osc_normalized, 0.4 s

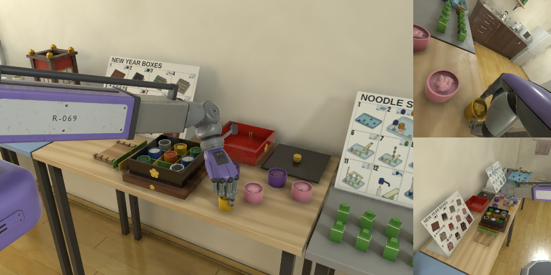R 550 -278 42, 0 1 -100, -60 -80 -1, 23, tips 15 18 122, 15 76 123, 6 36 87, -8 31 78, -18 32 70. Base. Camera -168 -598 619, 79 42 -45, 47 -88 0

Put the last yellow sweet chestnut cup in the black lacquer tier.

[0.001, 0.003, 0.033, 0.000, 0.000, 0.000, 0.90, 0.007, 0.056, -0.012, 0.007, -0.085, -0.012, 0.000, -0.009, -0.026, 0.000, -0.003, -0.018, 0.007, -0.002, -0.017, 0.000, 0.000, 0.000]
